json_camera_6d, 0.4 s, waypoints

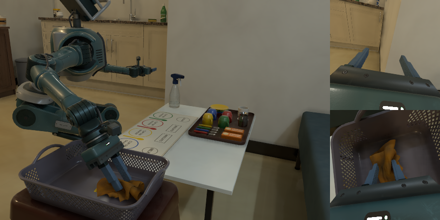R -114 190 738, 50 86 5, -38 27 -88, 37. L -115 -310 2050, 45 -26 85, 89 23 -40, 88. Base. Camera 543, 4 -95 -31
{"right": {"position": [-0.114, 0.190, 0.738], "rotation": [0.777, -0.423, -0.466, -0.380, 0.274, -0.883], "gripper": 0.037}, "left": {"position": [-0.115, -0.310, 2.050], "rotation": [0.093, -0.938, -0.333, 0.887, 0.230, -0.401], "gripper": 0.088}, "base": [0.000, 0.000, 0.000]}

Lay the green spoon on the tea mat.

{"right": {"position": [-0.114, 0.190, 0.738], "rotation": [0.777, -0.424, -0.466, -0.380, 0.274, -0.883], "gripper": 0.060}, "left": {"position": [-0.115, -0.310, 2.050], "rotation": [0.092, -0.938, -0.334, 0.887, 0.230, -0.400], "gripper": 0.088}, "base": [0.000, 0.000, 0.000]}
